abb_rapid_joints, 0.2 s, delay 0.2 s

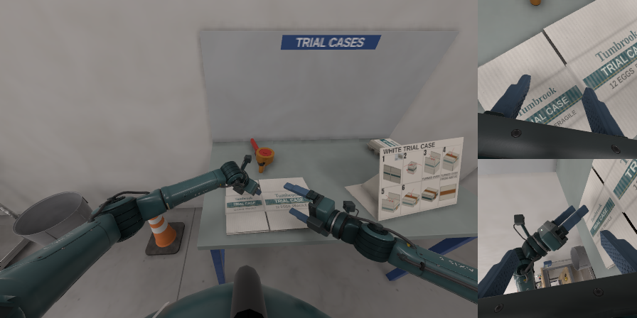R joints 19 67 -53 125 -16 -11 -28, 441 -150 192, 71 65 -26, -7 -30 -95, 110. L joints 56 14 -72 75 -137 56 22, 579 -30 88, 45 -35 -82, -62 -78 -1, 70. Torso joints 446. Base. Camera 116 4 607, 79 3 -62, 4 -100 0
T_ROB_R: MoveAbsJ [18.6,67.2,-52.7,125.2,-16.4,-10.9,-28.3], vmax, fine, tool0;
T_ROB_R: g_MoveTo 110.0;
T_ROB_L: MoveAbsJ [55.9,13.8,-72.3,75.3,-136.7,56.2,21.9], vmax, fine, tool0;
T_ROB_L: g_MoveTo 70.0;
Set_torso [446.4];
Set_base [0.0,0.0,0.0];

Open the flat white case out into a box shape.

T_ROB_R: MoveAbsJ [15.1,67.0,-58.4,127.2,-7.2,-24.1,-30.6], vmax, fine, tool0;
Set_base [0.1,0.1,0.0];
